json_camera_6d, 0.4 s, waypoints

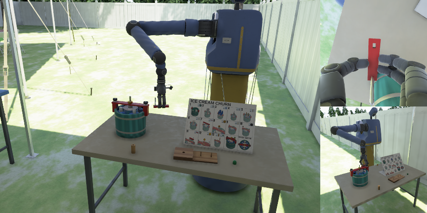R 4 1 1959, -2 94 35, 13 35 -93, 20, tips 0 -23 158, 15 20 160, -15 20 159. Base. Camera 822, 1 -94 -35
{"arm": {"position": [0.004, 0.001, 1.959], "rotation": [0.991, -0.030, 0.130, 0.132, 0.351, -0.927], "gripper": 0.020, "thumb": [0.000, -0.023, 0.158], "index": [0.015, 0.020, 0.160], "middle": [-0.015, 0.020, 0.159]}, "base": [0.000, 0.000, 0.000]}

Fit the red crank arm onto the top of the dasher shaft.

{"arm": {"position": [-0.015, -0.047, 1.915], "rotation": [0.831, -0.182, 0.525, 0.555, 0.302, -0.775], "gripper": 0.005, "thumb": [0.000, -0.013, 0.153], "index": [0.015, 0.010, 0.156], "middle": [-0.015, 0.011, 0.155]}, "base": [0.000, 0.000, 0.000]}
